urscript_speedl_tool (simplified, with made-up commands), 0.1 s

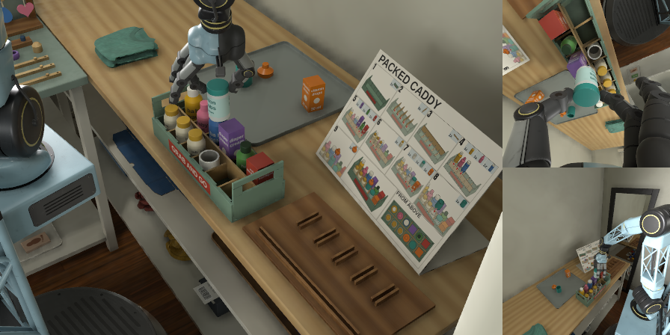R -73 729 1086, -3 97 25, -100 -2 -7, 41, tips 0 -33 175, 30 95 176, 0 31 177, -30 95 176. Base. Camera 1778, 0 67 75, 100 0 0

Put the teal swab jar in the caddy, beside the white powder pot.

speedl(in_tool([0.032, 0.000, -0.004, 0.05, -0.01, 0.21]), a=5)
rq_move(211)
set_thumb([0.000, 0.000, 0.000])
set_index([0.000, 0.000, 0.000])
set_middle([0.000, 0.000, 0.000])
set_ring([0.000, 0.000, 0.000])
set_base([0.000, 0.000, 0.00])
